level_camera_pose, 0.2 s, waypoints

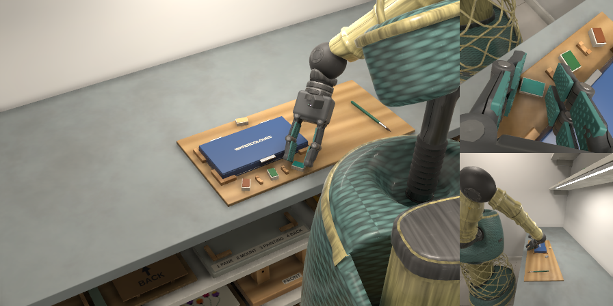R 155 1023 1211, -29 73 -62, -90 1 43, 36. Camera 1827, 0 64 77, 100 1 0
R539756553471573438410501543036

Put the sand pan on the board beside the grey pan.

R539753553
